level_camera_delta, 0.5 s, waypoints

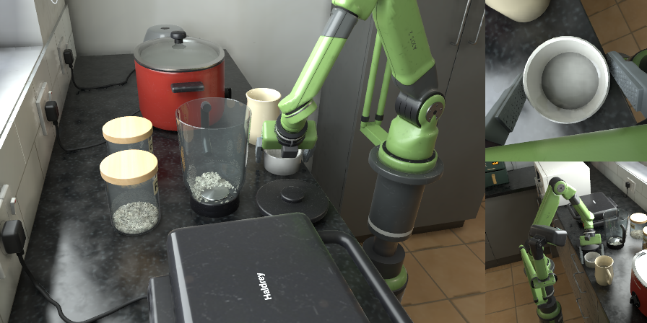R 105 523 894, -2 81 59, 100 -1 4, 101. Camera 547, 1 52 86, 100 -2 0

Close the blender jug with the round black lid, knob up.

R500478485500500500502
